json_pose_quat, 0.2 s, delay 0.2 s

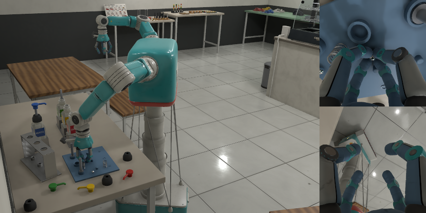R 399 -423 297, -1 0 -100, -93 -36 1, 49, tips 0 -31 123, 31 0 123, 0 31 123, -31 0 123. L 269 516 23, 0 1 -100, 87 -49 -1, 7, tips 0 9 122, 10 0 123, 0 -11 123, -10 0 122. Base. Camera -155 1731 825, 7 -92 -39, -100 -8 2
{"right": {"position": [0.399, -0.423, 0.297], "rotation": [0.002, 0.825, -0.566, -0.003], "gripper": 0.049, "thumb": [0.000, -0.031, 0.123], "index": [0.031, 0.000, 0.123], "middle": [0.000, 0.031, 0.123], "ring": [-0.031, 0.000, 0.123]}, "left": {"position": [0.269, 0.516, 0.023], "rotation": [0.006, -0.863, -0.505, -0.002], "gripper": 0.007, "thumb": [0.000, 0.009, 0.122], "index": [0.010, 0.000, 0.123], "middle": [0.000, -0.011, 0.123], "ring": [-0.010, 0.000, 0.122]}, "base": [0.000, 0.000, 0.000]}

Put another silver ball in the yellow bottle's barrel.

{"left": {"position": [0.282, 0.496, 0.074], "rotation": [0.006, -0.861, -0.508, -0.002], "gripper": 0.000, "thumb": [0.000, 0.001, 0.118], "index": [-0.004, 0.000, 0.115], "middle": [0.000, 0.004, 0.115], "ring": [0.003, 0.000, 0.115]}}
